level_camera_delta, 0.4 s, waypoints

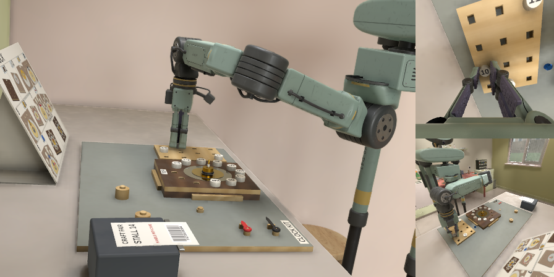R -42 339 1343, 0 100 0, -2 0 -100, 21. Base. Camera 383, 3 24 97, 99 -11 0

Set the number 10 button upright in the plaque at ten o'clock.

R500485499500497500479
